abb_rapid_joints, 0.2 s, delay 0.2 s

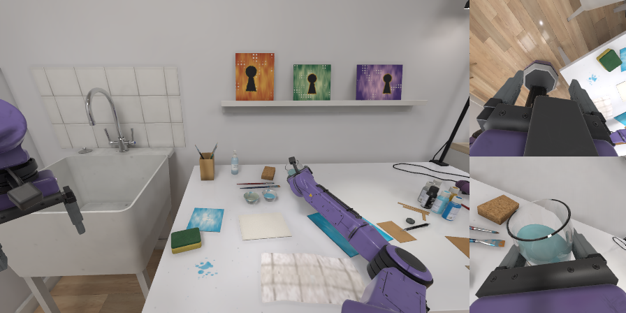R joints 146 109 46 81 1 53 8, 438 -854 95, 46 -84 -29, -59 -53 61, 78. L joints 141 -13 37 45 26 -119 75, 539 -18 255, 0 0 -100, 0 -100 0, 94. Torso joints 532. Camera 114 -69 533, 63 -67 -40, -73 -68 0
T_ROB_R: MoveAbsJ [145.5,109.4,46.0,81.5,0.8,52.8,8.1], vmax, fine, tool0;
T_ROB_R: g_MoveTo 78.5;
T_ROB_L: MoveAbsJ [140.8,-12.7,36.8,44.8,26.0,-118.6,74.9], vmax, fine, tool0;
T_ROB_L: g_MoveTo 94.0;
Set_torso [532.3];

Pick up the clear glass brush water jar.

T_ROB_R: MoveAbsJ [144.5,109.6,47.5,72.3,-1.7,47.8,6.4], vmax, fine, tool0;
T_ROB_R: g_MoveTo 60.0;
T_ROB_L: MoveAbsJ [140.9,-12.6,36.8,45.1,25.9,-118.3,74.8], vmax, fine, tool0;
